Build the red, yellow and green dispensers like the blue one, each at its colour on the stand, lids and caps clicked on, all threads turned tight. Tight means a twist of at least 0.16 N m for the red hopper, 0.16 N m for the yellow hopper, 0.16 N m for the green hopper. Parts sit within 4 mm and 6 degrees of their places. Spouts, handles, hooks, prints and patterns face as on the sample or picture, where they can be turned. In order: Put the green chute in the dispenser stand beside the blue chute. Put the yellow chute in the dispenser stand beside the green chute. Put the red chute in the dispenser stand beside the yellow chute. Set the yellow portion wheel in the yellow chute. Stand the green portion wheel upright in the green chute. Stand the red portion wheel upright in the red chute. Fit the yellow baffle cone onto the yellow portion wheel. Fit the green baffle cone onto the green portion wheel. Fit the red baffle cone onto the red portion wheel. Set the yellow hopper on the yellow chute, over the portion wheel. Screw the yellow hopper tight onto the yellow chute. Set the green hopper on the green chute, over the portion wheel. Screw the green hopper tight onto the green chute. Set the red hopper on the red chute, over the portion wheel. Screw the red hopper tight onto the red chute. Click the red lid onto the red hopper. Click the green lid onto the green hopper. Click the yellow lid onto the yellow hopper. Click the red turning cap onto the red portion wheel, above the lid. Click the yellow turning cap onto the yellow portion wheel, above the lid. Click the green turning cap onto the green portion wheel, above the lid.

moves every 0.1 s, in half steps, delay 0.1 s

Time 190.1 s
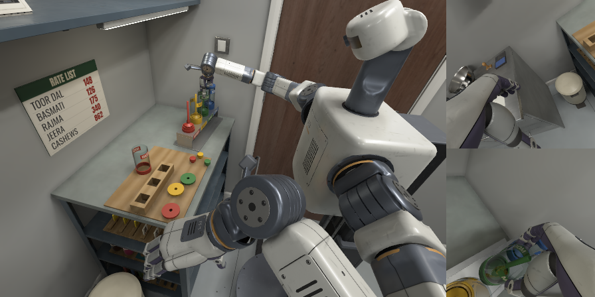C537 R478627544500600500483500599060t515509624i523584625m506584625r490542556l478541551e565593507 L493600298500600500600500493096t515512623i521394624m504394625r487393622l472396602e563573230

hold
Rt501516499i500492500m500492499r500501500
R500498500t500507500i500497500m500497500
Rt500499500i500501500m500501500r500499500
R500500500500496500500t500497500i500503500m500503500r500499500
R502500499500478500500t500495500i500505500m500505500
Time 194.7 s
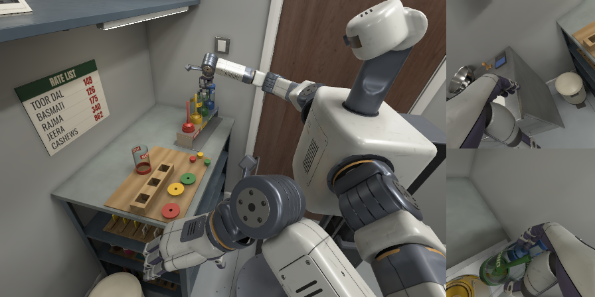C537 R478628544500600500474500597069t514504624i524588625m506588625r490542556l478541551e567593508 L493600298500600500600500493096t515512623i521394624m504394625r487393622l472396602e563573230

R503500501500424500500t500498500i500504500m500504500r500498506l501498506e563458517
R502500499500404500500r500499504
R503498501500402500500l500499503
R500498500498408501500r500500502l500500502
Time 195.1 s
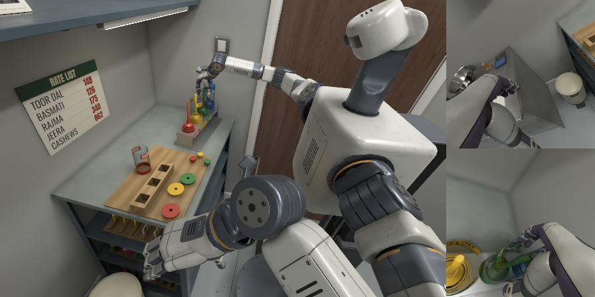C537 R479628543501600500423501564075t514502624i524592625m506592625r490541562l478539556e578585511 L493600298500600500600500493096t515512623i521394624m504394625r487393622l472396602e563573230

R498500501498412501500r500500502
R497500502499412503500l501500502
R498500501499414503500t501505500i500495500m500495500r500500503l501500502
R500500500500422500500
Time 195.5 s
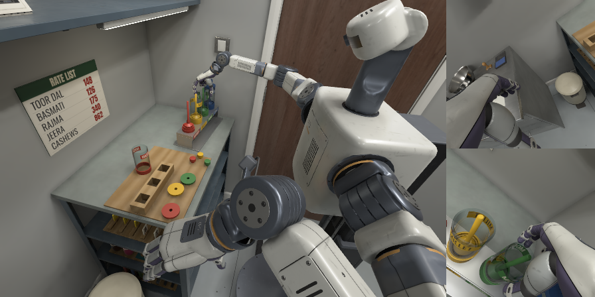C537 R478628544500600500400500507073t515502624i524591625m506591625r490541564l479539558e576587510 L493600298500600500600500493096t515512623i521394624m504394625r487393622l472396602e563573230

R499502498500436500500i500495500m500495500
R499500498500462500500t500504500i500495500m500495500
Rt500504500i500495500m500495500
Rt500499500i500495500m500495500
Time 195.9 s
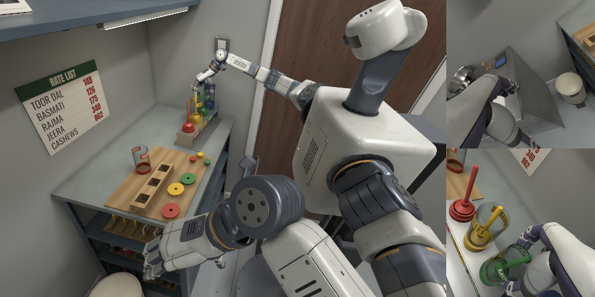C537 R478628543500600499403500476063t515507624i524585625m506585626r490541566l479539559e568591508 L493600298500600500600500493096t515512623i521394624m504394625r487393622l472396602e563573230

R502500499500504500500t500503500i500499500m500499500
R501500502500520500500t500511500i500496500m500496499r500500498l500500498
R501500502502540499500t501519499i499494500m500494499r500500497
R501500502502562499500t502519499i499492500m500492499l501500497
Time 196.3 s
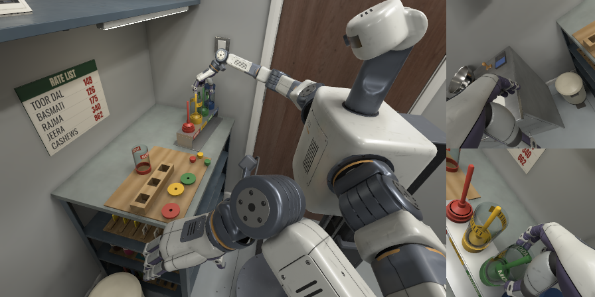C537 R478628544500600500400500490061t515508624i524584625m506584625r490541564l478539558e572590509 L493600298500600500600500493096t515512623i521394624m504394625r487393622l472396602e563573230

R500500500500578500500t502519498i499490499m500490498r500500497
R502500499501588502500r500500497l501501498
R499502498501588502500l501500498
R499500498498590501500r500500497l500500498
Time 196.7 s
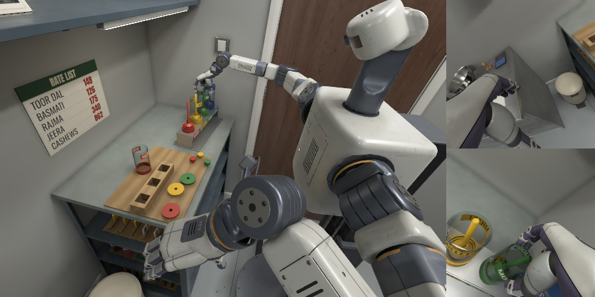C537 R479628544500600501412500547060t515509624i524583625m506584625r490540561l479540555e580584511 L493600298500600500600500493096t515512623i521394624m504394625r487393622l472396602e563573230

R498500501498586501500
R498500501500574500500r500501497l500500498e467524494
R500500500500556500500
R500498500500532500500
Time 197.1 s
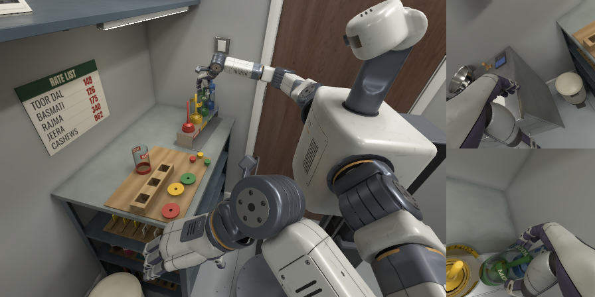C537 R478628544500600500448500585060t515508624i524583625m506584625r490541558l479540553e574588510 L493600298500600500600500493096t515512623i521394624m504394625r487393622l472396602e563573230

Rr500501498l500501499
hold
hold
Rt501509500i499495500m500495500
R500498500500498500500t499500500i500499500m500499500r500500501l500499501
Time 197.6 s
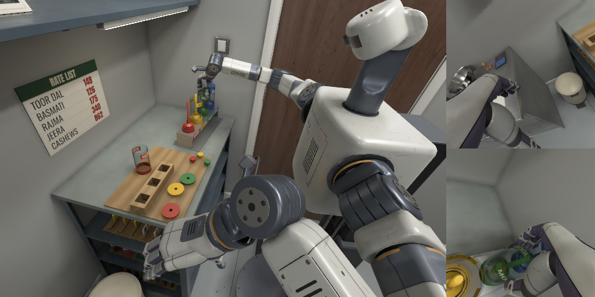C537 R478628544500600500452500588060t515508624i524583625m506584625r490542556l478540552e573589509 L493600298500600500600500493096t515512623i521394624m504394625r487393622l472396602e563573230

Rt500498500i500502500m500502500
R502500499500498500500t500496500i500504500m500504500
R502500499500482500500t500494500i500508500m500507500r500499502l501500502
R500500500500460500500t500495500m500506500l501500504
